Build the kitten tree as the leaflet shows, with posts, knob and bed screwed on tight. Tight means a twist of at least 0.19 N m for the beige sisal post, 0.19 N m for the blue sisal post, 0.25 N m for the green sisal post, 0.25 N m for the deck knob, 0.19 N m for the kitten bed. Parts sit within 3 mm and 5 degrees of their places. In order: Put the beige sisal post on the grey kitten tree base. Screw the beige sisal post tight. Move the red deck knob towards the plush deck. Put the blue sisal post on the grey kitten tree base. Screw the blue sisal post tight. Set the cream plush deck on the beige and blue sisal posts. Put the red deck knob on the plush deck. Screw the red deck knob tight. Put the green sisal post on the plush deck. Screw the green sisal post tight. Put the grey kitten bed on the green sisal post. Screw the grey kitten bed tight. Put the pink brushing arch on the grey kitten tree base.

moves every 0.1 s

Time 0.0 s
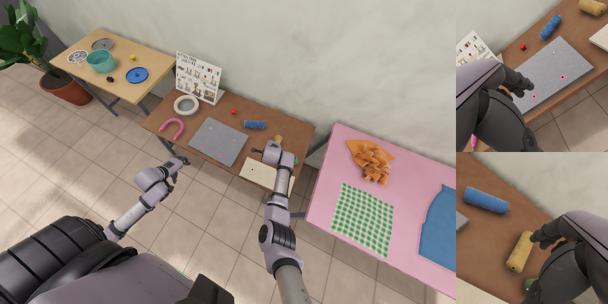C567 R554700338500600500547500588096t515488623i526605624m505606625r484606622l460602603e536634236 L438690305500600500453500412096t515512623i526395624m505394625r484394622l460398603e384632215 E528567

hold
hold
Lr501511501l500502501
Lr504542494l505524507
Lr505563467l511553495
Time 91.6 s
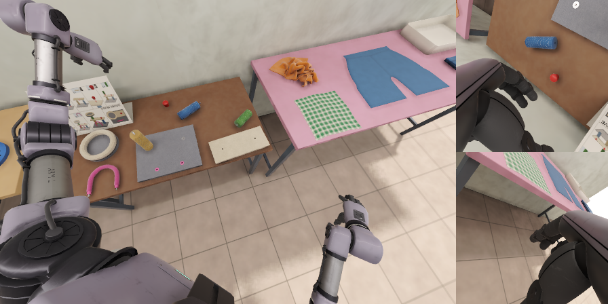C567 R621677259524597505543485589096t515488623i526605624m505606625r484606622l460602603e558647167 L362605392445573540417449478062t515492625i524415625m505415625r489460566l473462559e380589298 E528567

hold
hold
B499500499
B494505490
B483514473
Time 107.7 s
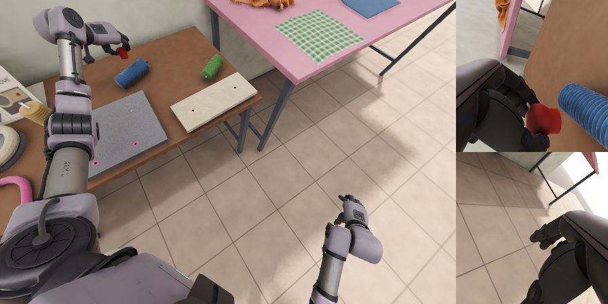C567 R621677259524597505543485589096t515488623i526605624m505606625r484606622l460602603e558647167 L385605417479583552415511449032t515478624i523429625m505433624r488457555l472460551e392591307 E528567

L552498493499523499500
L553500492499524500500
L553503491500525500500
L552504490502525499500
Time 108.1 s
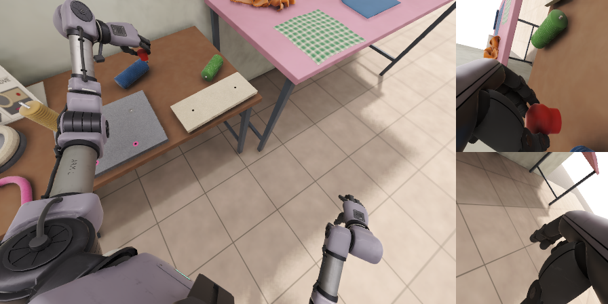C567 R621677259524597505543485589096t515488623i526605624m505606625r484606622l460602603e558647167 L409606413498583556402510481032t515478624i523429626m505433624r488457555l472460551e398592309 E528567

L551507488503525498500
L551510485503525498500
L549512484504525497500
L548514484504525496500
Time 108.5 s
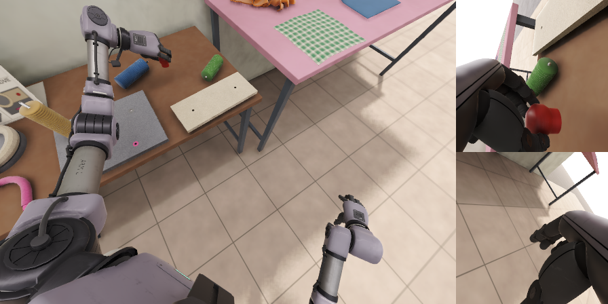C567 R621677259524597505543485589096t515488623i526605624m505606625r484606622l460602603e558647167 L431610407522579557403513519032t515478624i523429626m505433624r488457555l472460551e403595310 E528567

L545517483505523495500
L542521483505520495500
L530529487503515496500
L516533493502508497500
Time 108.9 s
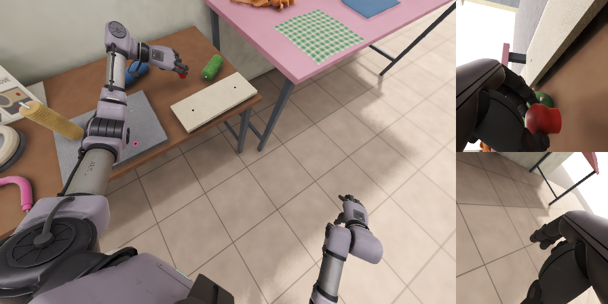C567 R621677259524597505543485589096t515488623i526605624m505606625r484606622l460602603e558647167 L447619401541574554412517544032t515478624i523429626m505433624r488457555l472460551e408601310 E528567

L507532497501504498500
L501526499
L499515500
hold
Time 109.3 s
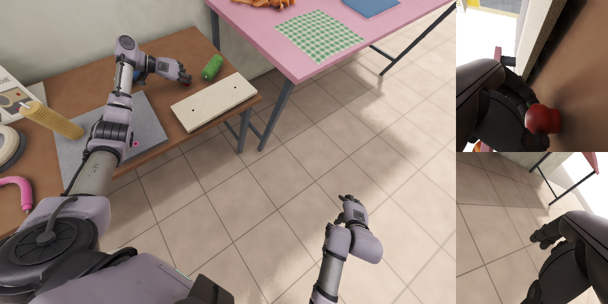C567 R621677259524597505543485589096t515488623i526605624m505606625r484606622l460602603e558647167 L448628401543573554413518546032t515478624i523429625m505433624r488457555l472460551e409604309 E528567

Lt503466487i498521493m500513495
Lt503464487m500514495
Lt503471491i499517495m500511496
Lt501490498i500506499m500504499
Lt501500500i500499500m500501500
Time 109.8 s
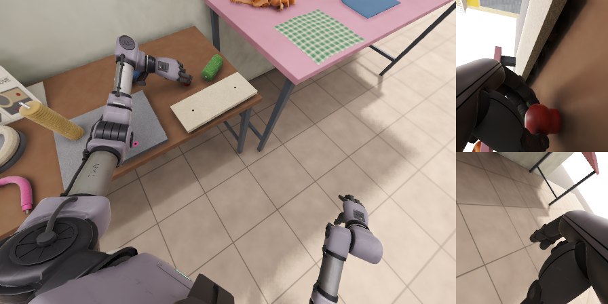C567 R621677259524597505543485589096t515488623i526605624m505606625r484606622l460602603e558647167 L448628400543573554413518546033t514478624i523429625m505432625r488457555l472460551e409604309 E528567

Lt501500500m500500499
Lt501500500i500499500m500499500
Lt500500499
Lt500502499i500497500m500497500
Lt500506500i501494500m500493501r500501503l500501502
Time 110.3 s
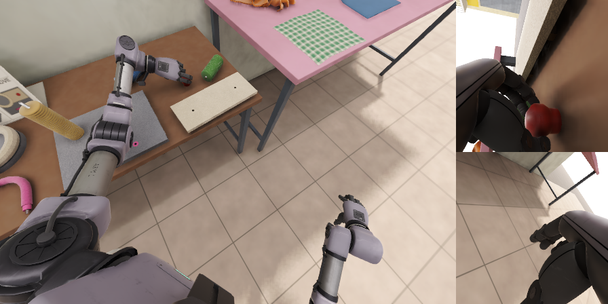C567 R621677259524597505543485589096t515488623i526605624m505606625r484606622l460602603e558647167 L448628401543573554413518545038t515481624i523426626m505430624r488457555l472460551e409604309 E528567

Lt500508501i501491500m500488501r500503506l500501504
Lt500508501i501491500m500487501r500502507l500501505
Lt500506500i501493500m500491500r500501506l500501505
Li500497500r500500504l500501504
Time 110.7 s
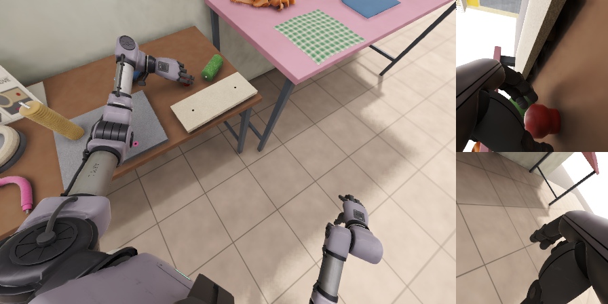C567 R621677259524597505543485589096t515488623i526605624m505606625r484606622l460602603e558647167 L448629400543573554413518545059t515490625i524416626m505416625r489460563l473462557e409604309 E528567

Lr500500503
hold
Ll500500501
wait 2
L500484500t500503500i500497500m500497500
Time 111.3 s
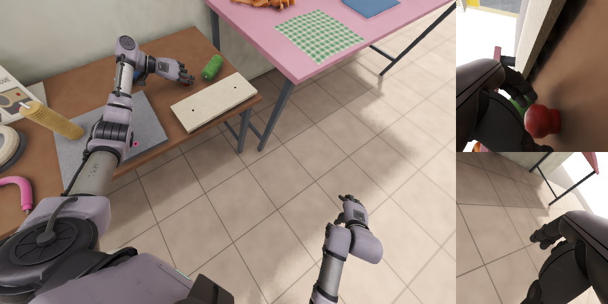C567 R621677259524597505543485589096t515488623i526605624m505606625r484606622l460602603e558647167 L448629400543573554413518545062t515492624i524415626m505415625r489460566l473462560e409604309 E528567

L498470500499498501500t500507500i501493500m500493500
L485467504494492505500t500509500i501492500m500492500
L472471508489486510500t500506500
L462477509485480512500
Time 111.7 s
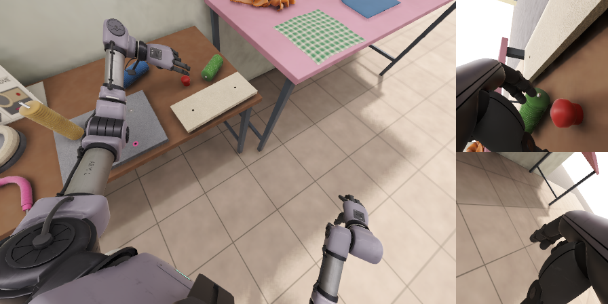C567 R621677259524597505543485589096t515488623i526605624m505606625r484606622l460602603e558647167 L442616402531580551407514534078t515500624i525407626m505407625r489460566l473462560e408599311 E528567

L457482508484475512500m500499500
L455483506484472512500
L455483503485471511500
L457481500487471510500
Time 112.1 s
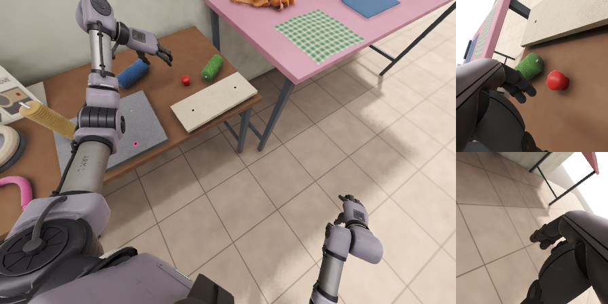C567 R621677259524597505543485589096t515488623i526605624m505606625r484606622l460602603e558647167 L422609404499593536400502494080t515501624i525406626m505406625r489460566l473462560e408591314 E528567

L459479498488471508500
L460478496489470507500
L461477494491469507500
L462476492492468506500
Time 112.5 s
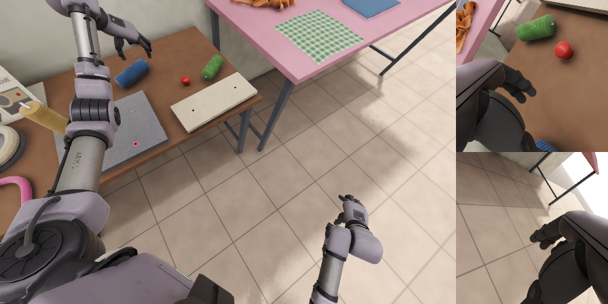C567 R621677259524597505543485589096t515488623i526605624m505606625r484606622l460602603e558647167 L403600401478596515413488452080t515501624i525406626m505406625r489460566l473462560e408585315 E528567

L464477490493469505500
L468478490494471504500
L474481490495475503500
L480485492497480502500
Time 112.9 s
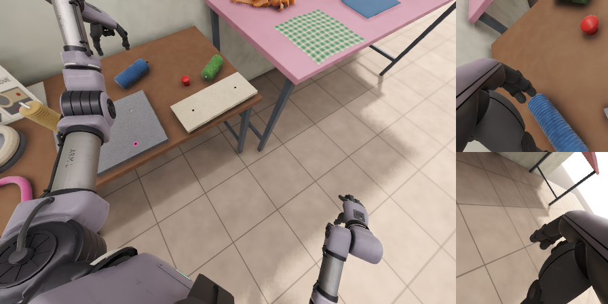C567 R621677259524597505543485589096t515488623i526605624m505606625r484606622l460602603e558647167 L389590396471596495441478422080t515501624i525406626m505406625r489460566l473462560e408579317 E528567

L485488493498484502500
L492493496
L497498499499498501500
L500500500
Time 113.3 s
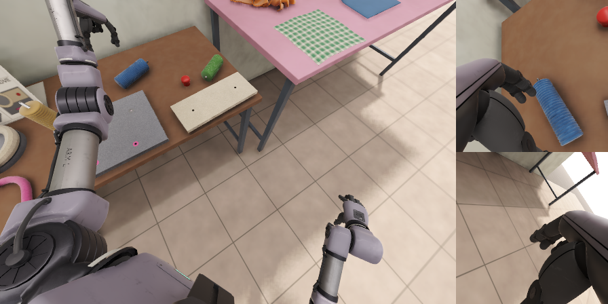C567 R621677259524597505543485589096t515488623i526605624m505606625r484606622l460602603e558647167 L385587394470595489453476415080t515501624i525406626m505406625r489460566l473462560e408577317 E528567

L501500500500500500500
hold
hold
B506497500
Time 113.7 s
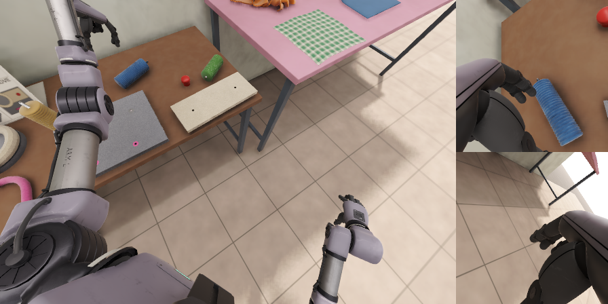C567 R621677259524597505543485589096t515488623i526605624m505606625r484606622l460602603e558647167 L385587394470595489453476415080t515501624i525406626m505406625r489460566l473462560e408577317 E528567

B517491500
B528484500
L505500503 B539478501
B547474501
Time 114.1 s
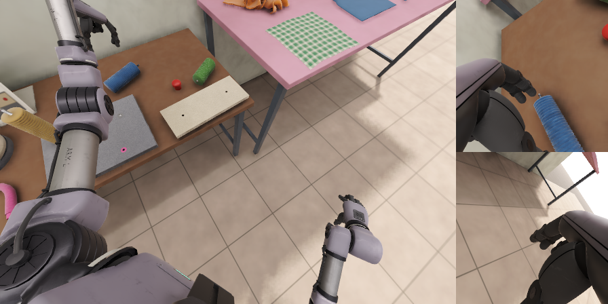C567 R621677259525597505543485589096t515488623i526605624m505606625r484606622l460602603e556647165 L385587394471595489453476415080t515501624i525406626m505406625r489460566l473462560e405577316 E528567

B552471500
B555469500
B555469501
B552471501
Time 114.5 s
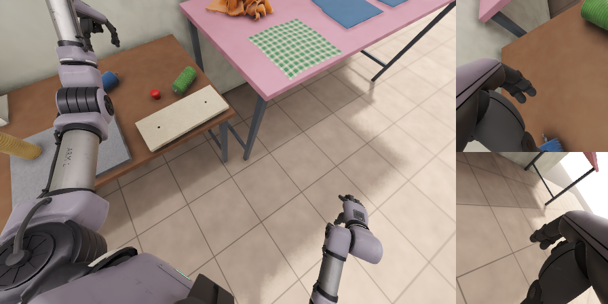C567 R621677259524597505543485589096t515488623i526605624m505606625r484606622l460602603e555647165 L385587394470595489453476415080t515501624i525406626m505406625r489460566l473462560e405578315 E528567

B546474501
B537479500
B527485500
B516491500
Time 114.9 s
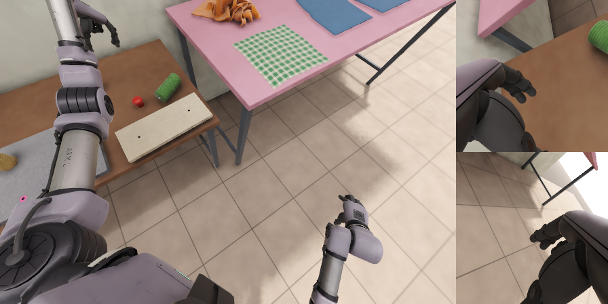C567 R621676259524597505543485589096t515488623i526605624m505606625r484606622l460602603e557647166 L385587394471595489453476415080t515501624i525406626m505406625r489460566l473462560e406578316 E528567

hold
hold
hold
hold
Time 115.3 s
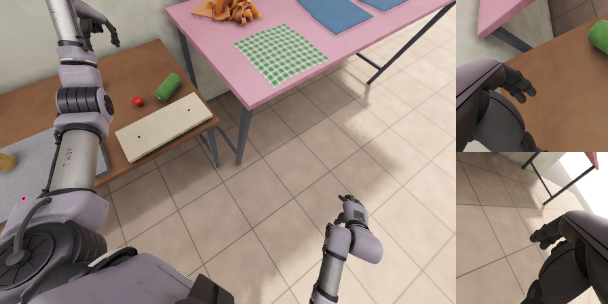C567 R621677259524597505543485589096t515488623i526605624m505606625r484606622l460602603e558647167 L385587394470595489453476415080t515501624i525406626m505406625r489460566l473462560e408577317 E528567

hold
hold
hold
hold
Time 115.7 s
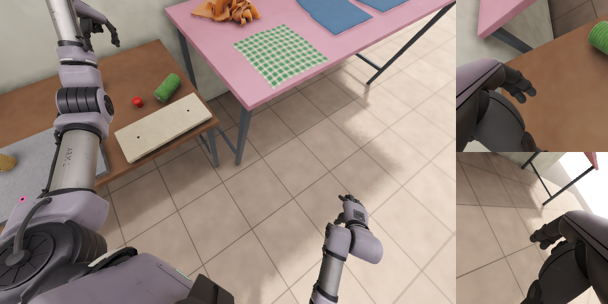C567 R621677259524597505543485589096t515488623i526605624m505606625r484606622l460602603e558647167 L385587394470595489453476415080t515501624i525406626m505406625r489460566l473462560e408578317 E528567

hold
hold
L493508499499491501500
L484516498498482502500
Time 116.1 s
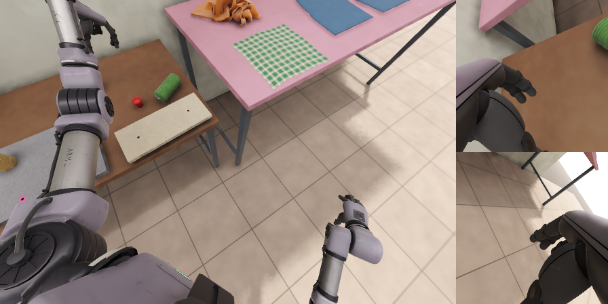C567 R621677259524597505543485589096t515488623i526605624m505606625r484606622l460602603e558647166 L383589394471595486461474411080t515501624i525406626m505406625r489460566l473462560e407578317 E528567

L477522497498475504500
L474524496499471505500
L472525495500470506500
L470524494501469507500
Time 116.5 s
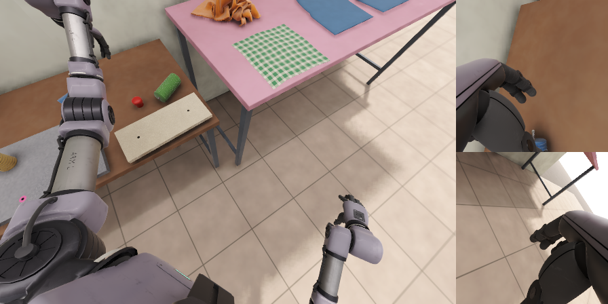C567 R621677259524597505543485589096t515488623i526605624m505606625r484606622l460602603e558647167 L372599391473592472503472404080t515501624i525406626m505406625r489460566l473462560e405584315 E528567

L470522494503469509500
L468521493505469510500
L467518493507471511500
L466516492509472513500
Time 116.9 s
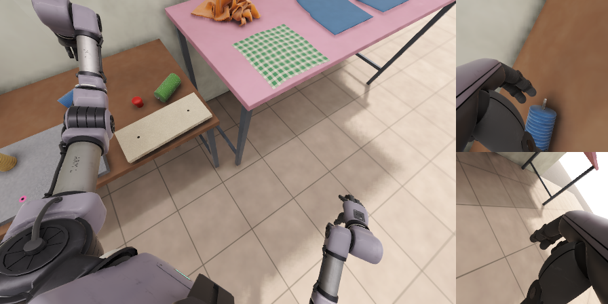C567 R621677259524597505543485589096t515488623i526605624m505606625r484606622l460602603e558647167 L358608388474591468549483414080t515501624i525406626m505406625r489460566l473462560e402590312 E528567

L466514492510473514500
L467512492511475515500
L471509493512479514500
L474506493512482514500
